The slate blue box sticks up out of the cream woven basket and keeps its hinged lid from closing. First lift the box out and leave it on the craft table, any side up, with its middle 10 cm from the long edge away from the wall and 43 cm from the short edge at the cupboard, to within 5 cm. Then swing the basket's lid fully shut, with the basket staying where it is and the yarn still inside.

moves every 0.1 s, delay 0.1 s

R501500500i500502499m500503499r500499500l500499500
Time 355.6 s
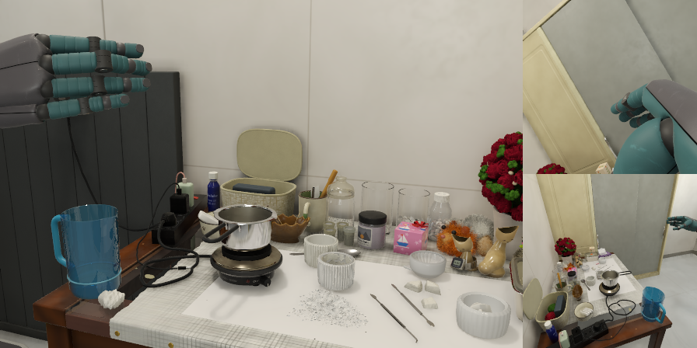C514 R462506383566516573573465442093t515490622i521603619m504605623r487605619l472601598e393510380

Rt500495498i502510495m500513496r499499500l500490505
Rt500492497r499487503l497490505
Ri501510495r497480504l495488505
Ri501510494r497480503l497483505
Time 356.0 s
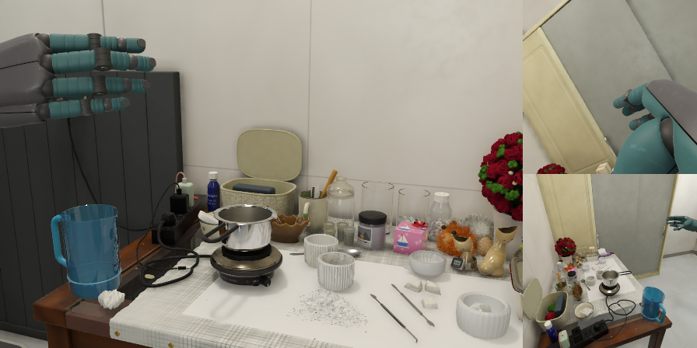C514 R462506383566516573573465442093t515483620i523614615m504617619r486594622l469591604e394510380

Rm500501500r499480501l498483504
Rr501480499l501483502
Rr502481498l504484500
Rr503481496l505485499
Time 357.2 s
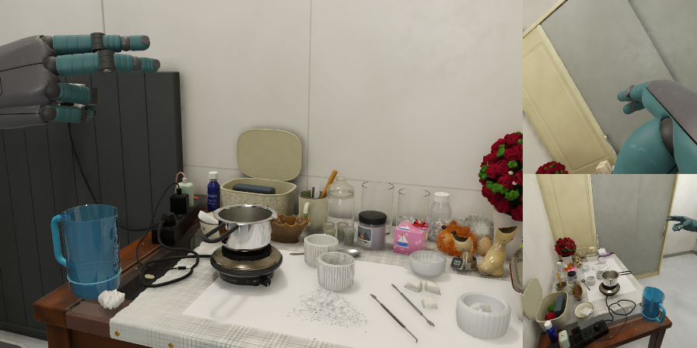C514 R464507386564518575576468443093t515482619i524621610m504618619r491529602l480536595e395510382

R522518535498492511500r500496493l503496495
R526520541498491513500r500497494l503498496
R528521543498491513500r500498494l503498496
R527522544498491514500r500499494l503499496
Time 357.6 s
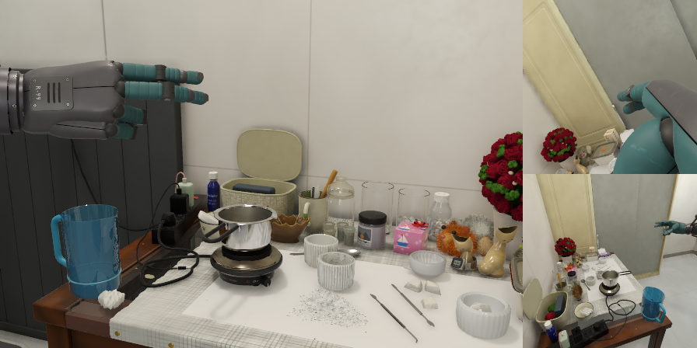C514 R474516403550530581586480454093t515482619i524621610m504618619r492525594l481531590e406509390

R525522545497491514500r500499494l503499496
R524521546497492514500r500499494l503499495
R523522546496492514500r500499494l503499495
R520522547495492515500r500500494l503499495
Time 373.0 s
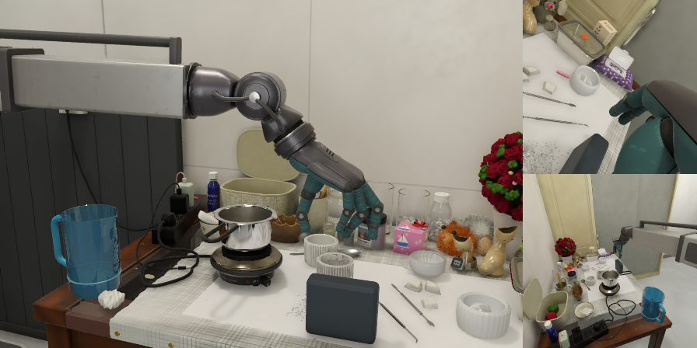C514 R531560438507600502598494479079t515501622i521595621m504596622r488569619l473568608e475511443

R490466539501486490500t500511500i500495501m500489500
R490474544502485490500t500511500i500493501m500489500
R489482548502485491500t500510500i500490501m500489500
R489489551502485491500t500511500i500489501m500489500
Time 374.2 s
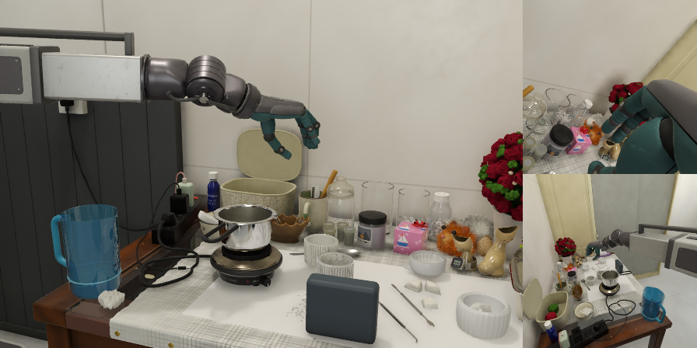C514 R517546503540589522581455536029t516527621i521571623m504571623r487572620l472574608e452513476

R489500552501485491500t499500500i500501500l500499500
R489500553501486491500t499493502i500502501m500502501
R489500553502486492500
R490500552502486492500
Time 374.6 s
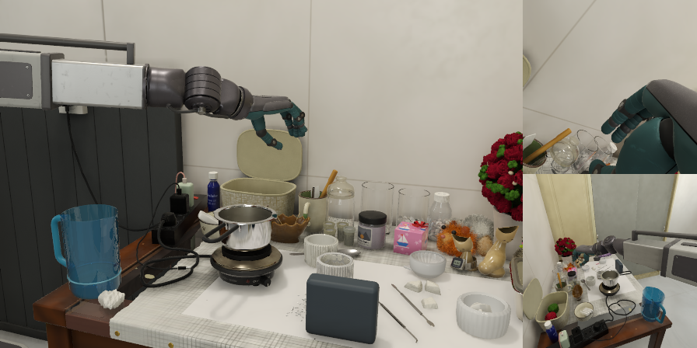C514 R513546526546583531566445551032t515525622i521572623m504571623r487572620l472573608e449517488

R491500552502485491500
R491501552502485491500
R491501551502486491500
R493501549502488492500
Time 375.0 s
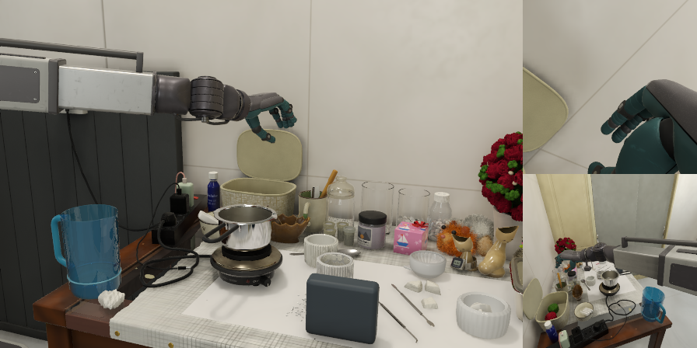C514 R508546549549576542546436562033t515524622i521571623m504571623r487572620l472573608e450522501

R495502546502488493500
R497504543501489494500
R499505539501491494500
R500505531501493496500
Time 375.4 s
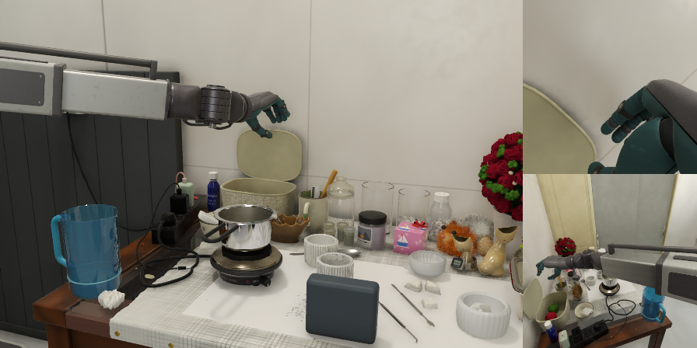C514 R507547568549571550530432567033t515524622i521571623m504571623r487572620l472573608e454526513

R500503522501495497500
R500501511
hold
hold
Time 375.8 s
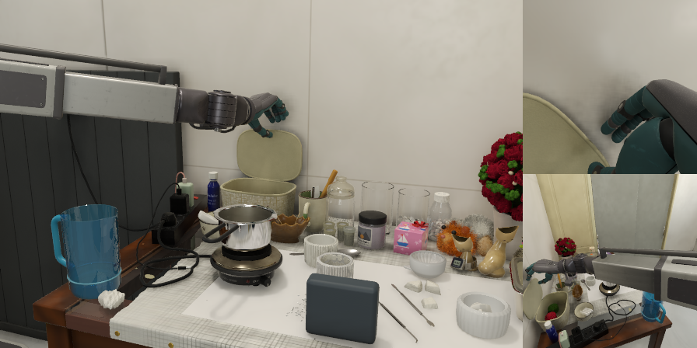C514 R507548574549569553525431568033t515524622i521571623m504571623r487572620l472573608e456528517

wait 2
R502505500
R503510501501499500500
R503511501
R502510500
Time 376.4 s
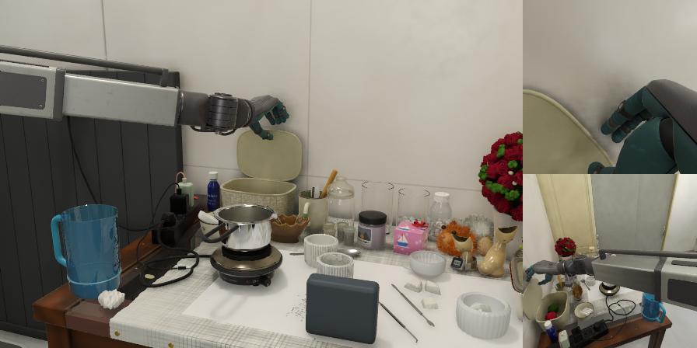C514 R507551575548569554524430567033t515524622i521571623m504571623r487572620l472573608e457531518

R500508498
R498508495
R497505491
R497502490
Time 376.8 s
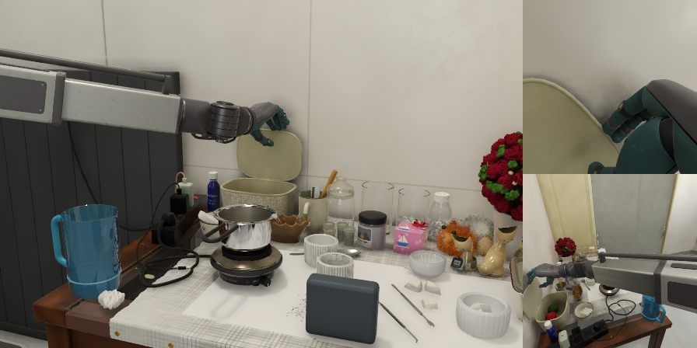C514 R507554573548569554524430567034t515524622i521575623m504571623r487572620l472573608e457534516

R498497493i500495500
R500493497i500494499
hold
Ri500499500
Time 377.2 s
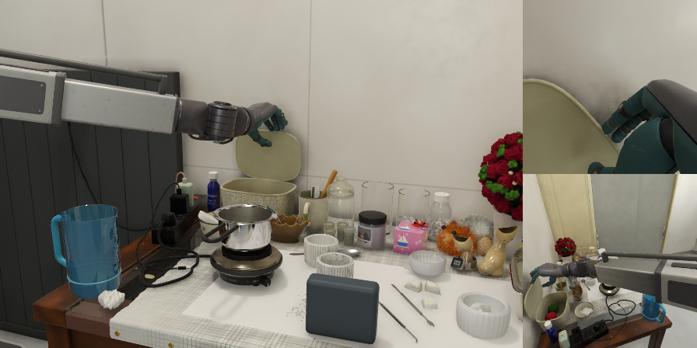C514 R506552572548569554524430567032t515524622i521570623m504571623r487572620l472573608e456532515

Ri500501500
Ri500502500
hold
R500499499
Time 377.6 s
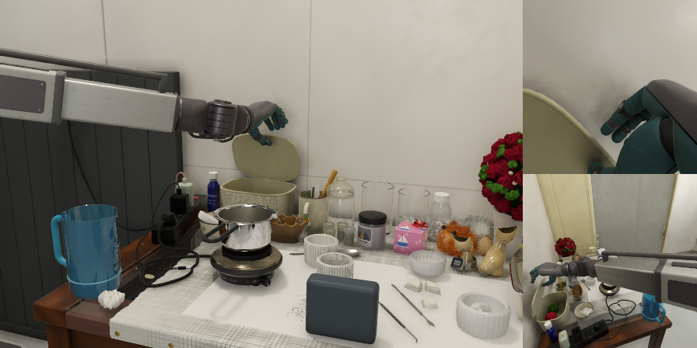C514 R506552572548569554524430567033t515524622i521571623m504571623r487572620l472573608e456532515

R500498498
hold
hold
hold
R496506497497500501500
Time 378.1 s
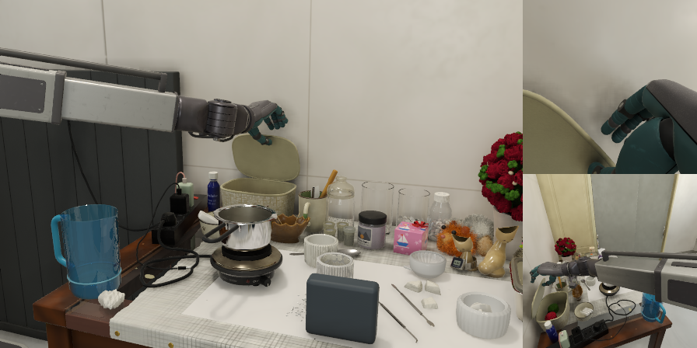C514 R506552571548569554524430567033t515524622i521571623m504571623r487572620l472573608e456532515

R491513493494500502500
R490517487492500503500
R491519482491499504500
R492522480490499505500
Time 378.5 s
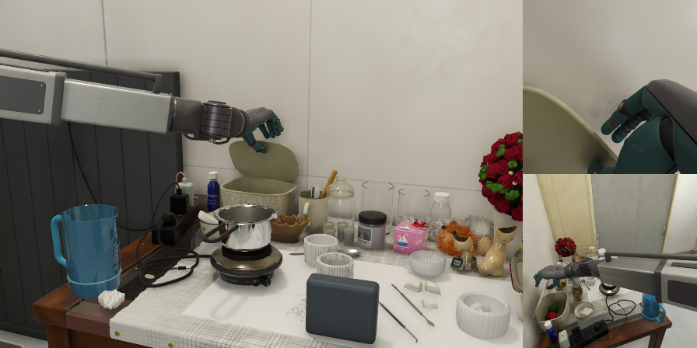C514 R502559566545576546527439575033t515524622i521571623m504571623r487572620l472573608e453532512

R493523481490499505500
R494524484492500504500
R495523487495500503500
R496521490
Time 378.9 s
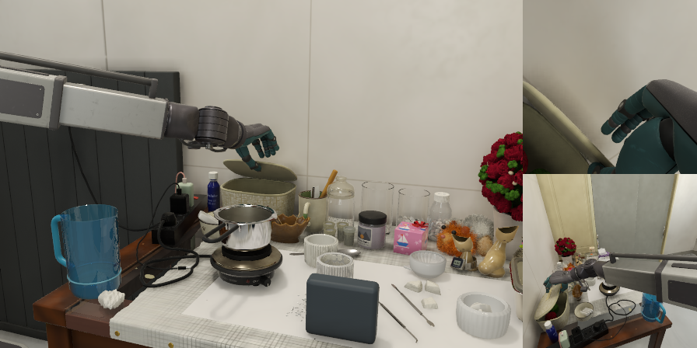C514 R499569560540583538529449581033t515524622i521571623m504571623r487572620l472573608e451536508

R498519492
R497515492
R497510491
R496507490
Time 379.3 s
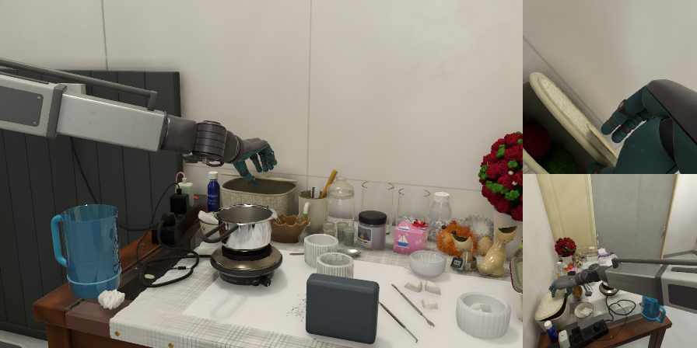C514 R498576556540584537529450581033t515524622i521571623m504571623r487572620l472573608e450541505

R496505489
R496504488
R496503488
R496503489
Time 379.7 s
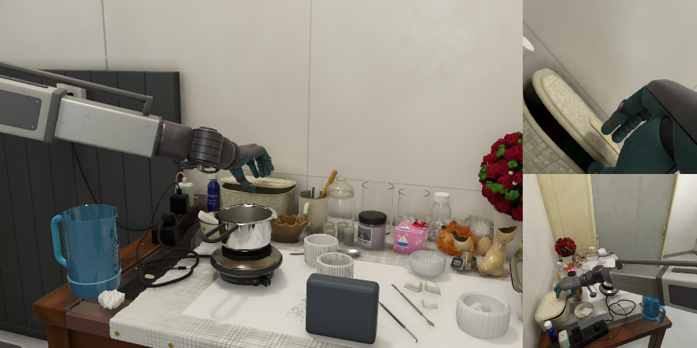C514 R496578552540584537529450581033t515524622i521571623m504571623r487572620l472573608e448543502

R496502490
R498501493
hold
hold
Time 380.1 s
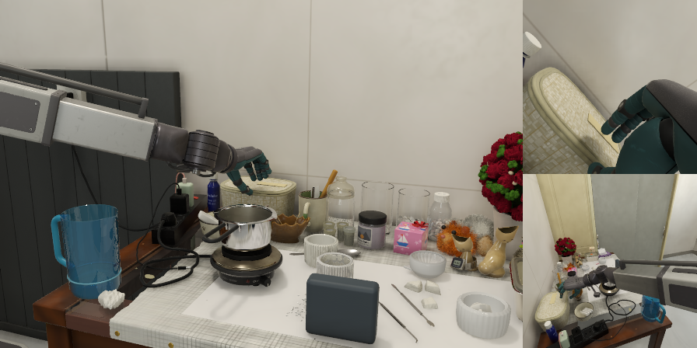C514 R495579549540584537529450581033t515524622i521571623m504571623r487572620l472573608e447543499

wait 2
R501492498t500498500i500502500m500502500r500501500l500502500
R502482496t500495500i500505500m500505500r500505500l500506499
R503472493t500492500i500509500m500508500r500508500l500509499
R503465492t500490500i500510500m500510500r500510500l500510498
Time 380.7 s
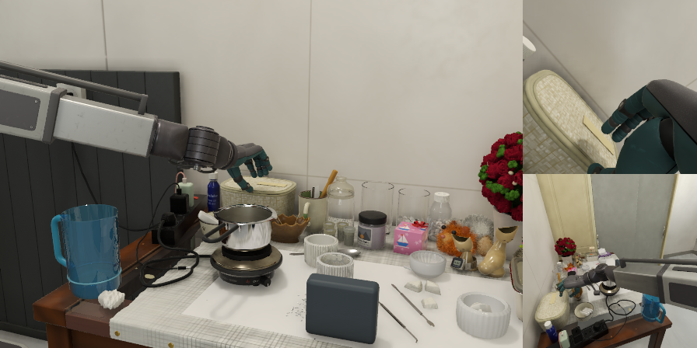C514 R496574548540584537529450581039t515521622i521574623m504575623r487575620l472577607e448538498

R504460492t500489500i500511500m500511500r500511500l500509498
R504459492t500488500i500511500m500511500r500511500l500509497
R504461491500500500500t500488500i500511499m500511500r500511500l500509497
R503464492t500488500i500510499m500511500r500511500l500508497
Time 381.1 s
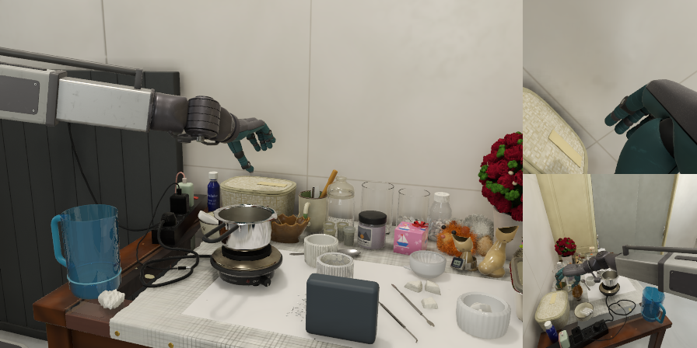C514 R497557545540584537529450581066t515507622i521588623m504588623r487588620l472588604e449523495

R503472493t500489500i500510498m500511500r500508500l500508496
R502481495t500489499i500510497m500512499r500508500l500508496
R501490497t500492500r500509500l500507496
R501496499t500495500m500505500
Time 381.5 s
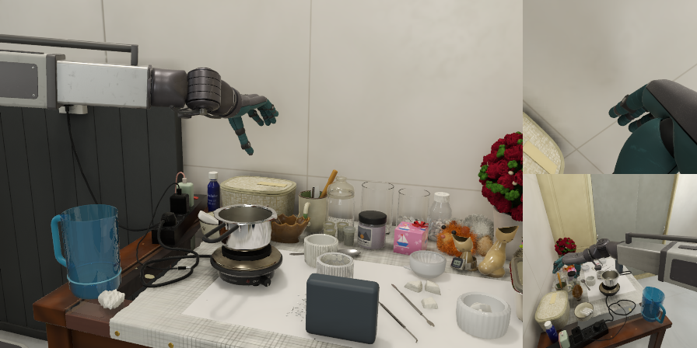C514 R498547543540584537529450581093t515493622i521601620m504602623r487600620l472599600e449516494

Rt500498500l500502499
hold
hold
hold
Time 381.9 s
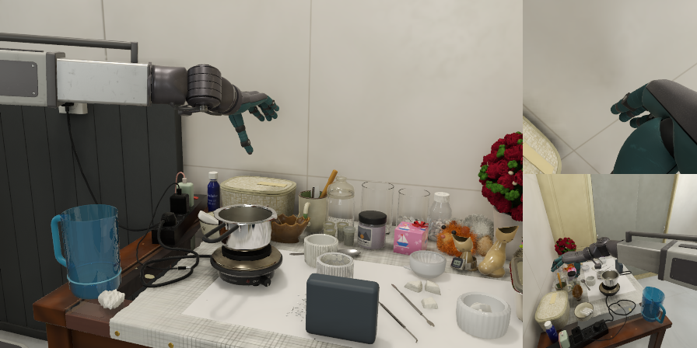C514 R498546543540584537529450581093t515490622i521603619m504605623r487606620l472602598e449516494

hold
hold
hold
hold
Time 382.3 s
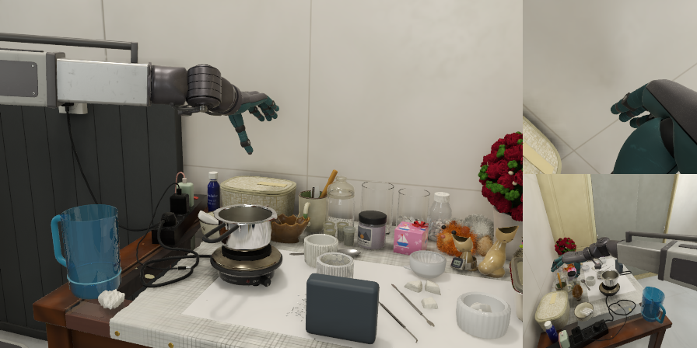C514 R498546543540584537529450581093t515490622i521603619m504605623r487606620l472602598e449516494

hold
hold
hold
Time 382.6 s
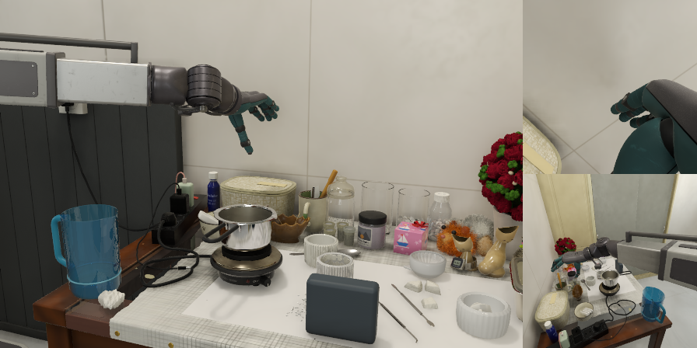C514 R498546543540584537529450581093t515490622i521603619m504605623r487606620l472602598e449516494

hold
R500500499
done
